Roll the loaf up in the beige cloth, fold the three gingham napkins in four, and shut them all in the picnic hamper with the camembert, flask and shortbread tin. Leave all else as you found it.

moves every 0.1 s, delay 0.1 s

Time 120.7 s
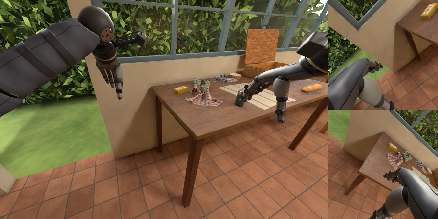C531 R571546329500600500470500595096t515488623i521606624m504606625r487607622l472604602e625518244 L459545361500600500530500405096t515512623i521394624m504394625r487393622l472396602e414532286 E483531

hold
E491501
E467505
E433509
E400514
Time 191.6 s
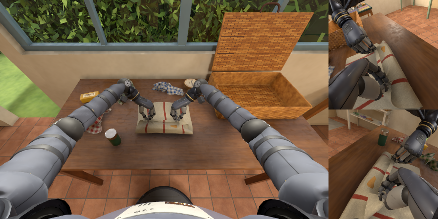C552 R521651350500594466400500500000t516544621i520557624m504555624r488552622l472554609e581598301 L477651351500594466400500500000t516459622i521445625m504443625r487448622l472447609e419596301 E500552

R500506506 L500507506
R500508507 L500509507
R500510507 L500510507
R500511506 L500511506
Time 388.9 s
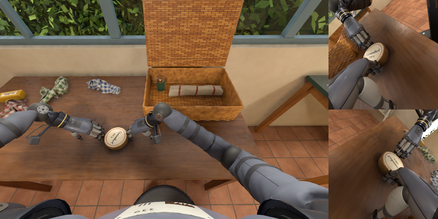C552 R473643317500600500400500499086t515496625i521597625m504597625r487597621l473596607e565618285 L411643316500600500400500499085t515503624i521403625m504403625r488402621l472402606e366572248 E500552

R496500500500500502500 L504500500500500498500
R496500500 L505501500
R496500500500500502500 L505501500500500498500
R495500500500500502500 L505501500
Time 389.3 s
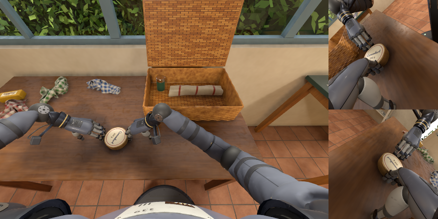C552 R472644317498600500400498500085t515496625i521597625m504595626r487597621l473596607e564618285 L413643316502600500400502499084t515503624i521403625m504405625r488402621l472402606e366573248 E500552

R494500500500500502500m500504500 L506501500500500498500m499495500
R494500500m500507499 L506501499m499493500
Rm500510499 L505501499m499490499
R496501500m499513499 Lm499487499
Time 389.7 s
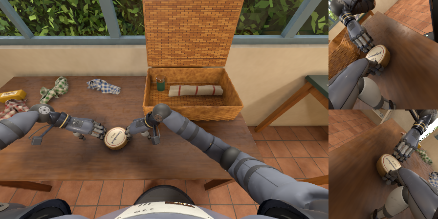C552 R470643317495600500400495500082t515496625i521597625m504588626r487597621l473596607e564619284 L414643316505600500400505499081t515503624i521403625m504412626r488402621l472402606e366573248 E500552

R496501499500499500500m499515499 L504501500m499485499
Rm499517498 Lm499483498
Rm499518498 Lm499482498
R496500500t500497500i500503500m499523497r500504500l500504498 Lt500502500i500498500m499478497r500498500l500499499
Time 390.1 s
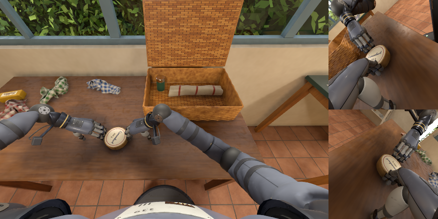C552 R470644317494600500400494500082t515496625i521597625m504589626r487597621l472596607e564619284 L414643316505600500400505499081t515503624i521403625m504412626r488402621l472402606e366573248 E500552

R498500500t500491498i500506500m500530495r500510500l500507496 L503501500t500509498i500495500m499469495r500494500l500494497
R499499500i500506499m500533494 L501501500m499467494
R501498499i500505499m500534492l499506497 L499500499t500506499i500494499m499465492r500494500
R502497499m499533491l499505497 L499499499m499467491r500496500
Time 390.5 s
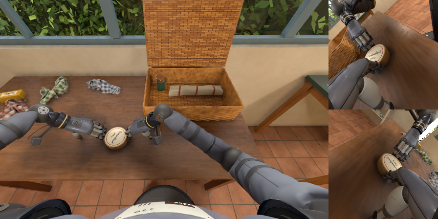C552 R471644317495600500400495500095t515489623i521603625m504596627r487606622l473599605e565619284 L413644316505600500400505499094t515510623i521398625m504404627r488397621l472397603e366573248 E500552

R503496498m499530490 L498498499m499470490
R503496498m500526490 L498498499m500474490
R502496499 L499498499
R501497499m501517492 L500499500m500483492
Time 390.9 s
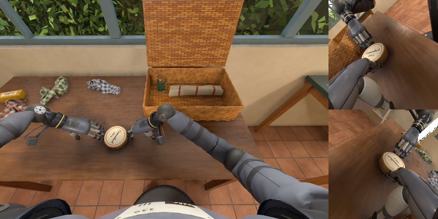C552 R475644317495600500400495500096t515487623i521606624m503614624r487607622l473601604e567619283 L410643316505600500400505499096t515512623i521394624m504385624r488393621l472396602e366572247 E500552

Rm501513494 Lm500488494
R498498499m501509495 Lm500492496
Rm500506497 Lm500495497
Rm500504498 Lm500496498
